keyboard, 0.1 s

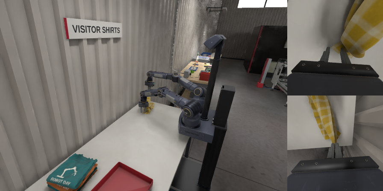R 99 703 1817, 0 100 0, -89 0 46, 2. L 30 868 1574, 0 100 0, 99 0 11, 34. Base. Camera 889, 2 39 92, 100 -4 0

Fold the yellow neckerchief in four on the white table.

R> d1 r2 w2 x1
